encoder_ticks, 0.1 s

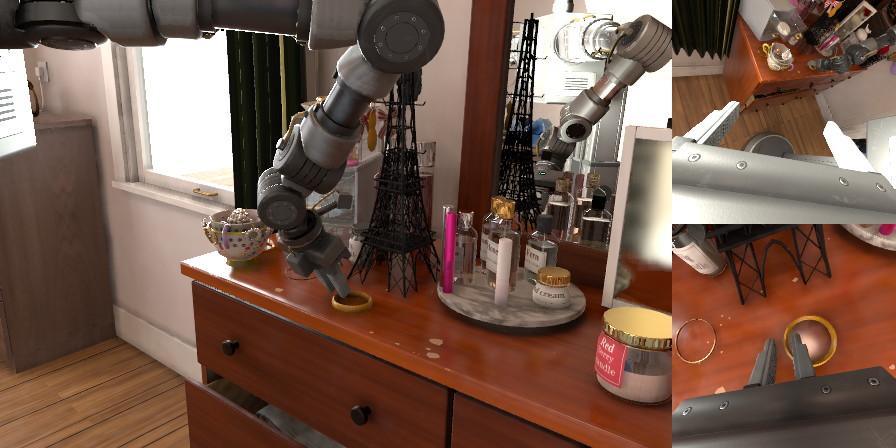R joints 78 92 -140 125 -6 -59 -44, 271 -576 825, 36 -41 -84, -75 -66 0, 20. L joints 84 33 -60 114 -66 18 -70, 465 30 1177, -9 -77 -63, -91 -19 36, 110. Torso joints 784. Camera -662 -531 1210, 96 -5 -28, -5 -100 0
2932,3090,452,3474,1975,1382,1549,20,3007,2426,1366,3341,1294,2258,1252,110,784

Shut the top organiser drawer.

2924,3137,531,3540,1937,1350,1496,26,3003,2427,1364,3341,1295,2256,1248,110,787
